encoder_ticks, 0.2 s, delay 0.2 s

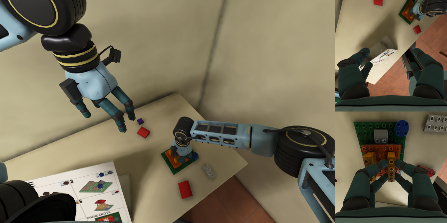R joints 74 7 -108 81 -103 69 33, 411 26 75, -2 -1 -100, -69 -72 2, 9, tips 19 -12 130, 19 14 131, -19 13 131, -19 -12 131. L joints 121 66 -83 132 124 -107 152, 302 211 454, 0 0 -100, -17 -99 0, 89, tips 19 53 131, 19 -52 131, -19 -52 131, -19 52 131. Torso joints 750. Base. Head 14 49. Camera 129 20 707, 64 16 -75, 24 -97 0
2894,2125,816,2968,882,2834,2419,9,19,-12,130,19,14,131,-19,13,131,-19,-12,131,3427,2797,1103,3546,3459,836,3779,89,19,53,131,19,-52,131,-19,-52,131,-19,52,131,750,0,0,2048,2207,2600

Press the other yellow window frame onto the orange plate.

2883,2118,810,2954,876,2826,2416,0,19,11,117,19,-23,105,-19,-25,105,-19,25,105,3426,2797,1103,3544,3458,836,3778,89,19,52,131,19,-53,131,-19,-53,131,-19,53,131,749,0,0,2048,2206,2600
